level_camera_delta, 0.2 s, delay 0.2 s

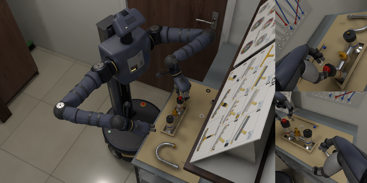R -47 1415 898, 16 87 47, 95 -1 -31, 54, tips 15 12 124, 24 81 125, 7 81 125, -10 40 66, -22 39 59. L 160 1397 1086, 5 100 -2, -55 5 83, 32, tips 16 -24 125, 24 -70 126, 7 -70 125, -10 -41 60, -22 -40 54. Base. Camera 1556, -5 77 63, 100 7 0

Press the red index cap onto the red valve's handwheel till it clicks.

R500500499500500500501t500500500i500500500m500500500r500500499l500500500 L509506487500500500501t500500500i500499500m500499500r500500504l500501504 B500500500
